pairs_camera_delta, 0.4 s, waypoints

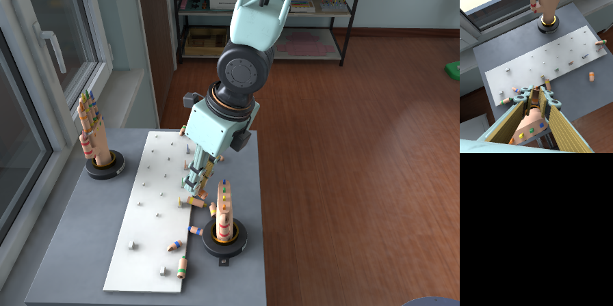R -76 67 841, -31 65 69, 55 -47 69, 16. Base. Camera 1544, 1 -74 -67

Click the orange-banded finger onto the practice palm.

position x=+15 y=-29 z=-46 rotation rx=+4.0 ry=-24.5 rz=-6.5 grip=-16 | base forward=+0 left=+0 turn_left=+0.0
